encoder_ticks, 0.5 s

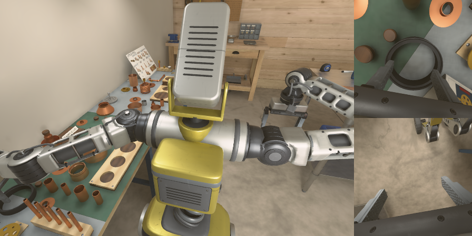R joints -4 100 32 135 -63 102 -129, 262 -307 278, 0 0 -100, 0 100 0, 110. L joints 98 136 -105 54 -89 80 -152, -126 724 64, 0 -1 -100, -94 -34 0, 75. Torso joints 365. Base. Camera -381 -54 720, 80 21 -57, 24 -97 -2
2005,3185,2407,3584,1332,3205,580,110,3162,3598,858,2663,1034,2953,323,75,365,0,0,2048

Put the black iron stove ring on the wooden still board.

2005,3185,2407,3584,1332,3204,580,110,3180,3580,840,2613,1032,2943,303,75,365,0,0,2048
